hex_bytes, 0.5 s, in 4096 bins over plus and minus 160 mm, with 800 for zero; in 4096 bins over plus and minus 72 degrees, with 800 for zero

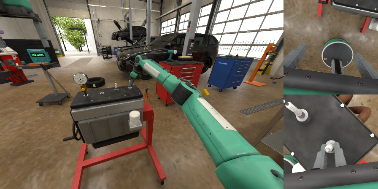R -90 290 712, -43 90 11, 27 1 96, 16. L -400 0 363, 0 100 0, 95 0 32, 110. Camera 336, 0 47 88, 100 0 0

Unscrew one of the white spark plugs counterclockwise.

7FD80E8038577FA754B3E8017FF800800800800000
